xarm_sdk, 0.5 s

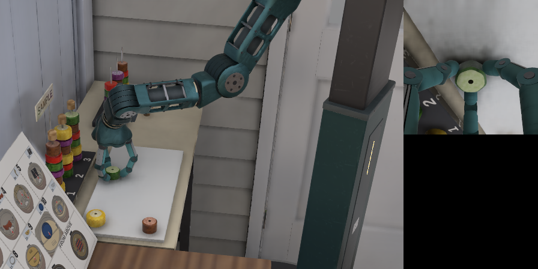R 388 330 27, 0 0 -100, -89 47 0, 34, tips 0 -25 152, 22 13 152, -21 12 152. Base. Camera -451 1400 894, 42 -77 -48, -86 -51 6
arm.set_servo_cartesian([387.8, 329.7, 27.3, -179.8, 0.1, -117.7])
arm.set_gripper_position(194)
arm.move_thumb(0.0, -25.4, 152.5)
arm.move_index(22.3, 12.9, 152.3)
arm.move_middle(-21.1, 12.2, 152.4)
base.move(0.0, 0.0, 0.0)

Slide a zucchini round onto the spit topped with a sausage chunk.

arm.set_servo_cartesian([396.7, 317.3, 93.2, -179.8, 0.1, -118.2])
arm.set_gripper_position(107)
arm.move_thumb(0.0, -20.7, 150.9)
arm.move_index(16.0, 9.3, 150.1)
arm.move_middle(-14.0, 8.7, 149.4)
base.move(0.1, 0.0, 0.0)
